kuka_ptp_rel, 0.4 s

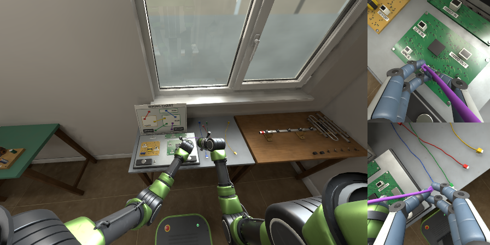R joints -4 -2 113 21 -72 116, 550 -188 909, 33 -23 -92, -51 -86 3, 0, tips 0 -5 143, 12 13 148, -12 -2 142. L joints -33 17 72 -13 -51 154, 598 -18 812, 29 39 -87, 61 -78 -14, 0, tips 0 0 140, 12 -15 149, -12 4 141. Torso joints 663. Base. Camera 112 -7 1668, 67 -5 -74, -7 -100 0

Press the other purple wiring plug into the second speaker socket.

L: PTP_REL {A1 0.01, A2 -0.16, A3 0.99, A4 0.15, A5 -0.79, A6 -0.25}
L: SET_thumb({thumb_x 0.0, thumb_y -0.4, thumb_z -1.5})
